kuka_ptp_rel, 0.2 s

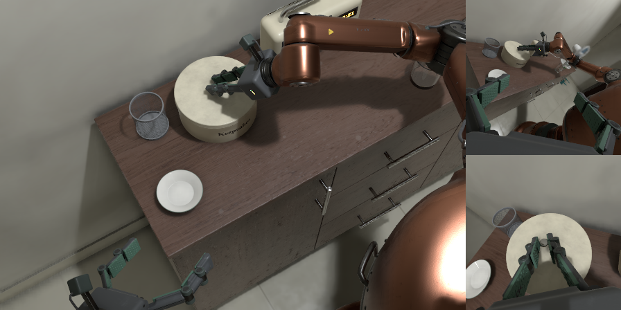R joints 9 62 2 114 -139 66 35, 604 -446 119, 73 -12 -67, -17 -99 0, 20. L joints 56 46 -32 87 -55 77 -38, 532 23 338, -23 -89 -39, -92 7 38, 138. Torso joints 385. Camera 322 265 1255, 16 -42 -89, -96 -27 -4

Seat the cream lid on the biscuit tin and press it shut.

R: PTP_REL {A1 -0.27, A2 -0.46, A3 -0.38, A4 -0.35, A5 -0.59, A6 -0.63, A7 -0.10}
R: GRIP(1.1)
L: PTP_REL {A1 0.03, A2 -0.04, A3 -0.03, A4 -0.08, A5 -0.01, A6 0.02, A7 -0.02}
